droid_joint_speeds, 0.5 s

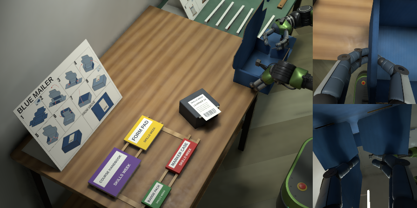R joints 11 7 60 91 -61 161, 517 -74 82, -2 99 -11, -99 -1 14, 33, tips 0 -23 145, 12 29 147, -12 24 146. L joints -1 -12 100 42 -65 70, 495 152 34, 51 4 -86, 1 -100 -4, 3, tips 0 24 142, 12 3 145, -12 4 144. Torso joints 689. Base. Camera 160 1466 1444, 34 -55 -76, -85 -53 0

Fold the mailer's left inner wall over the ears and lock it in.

[0.00, 0.00, 0.00, 0.00, 0.00, 0.00, 0.73, 0.000, 0.000, 0.000, 0.000, 0.000, 0.000, 0.000, 0.000, 0.000, -0.14, 0.00, 0.02, -0.28, 0.06, 0.15, 1.00, 0.000, 0.003, 0.000, 0.000, 0.002, -0.002, 0.000, 0.000, 0.000, 0.000, 0.000, 0.000, 0.000]
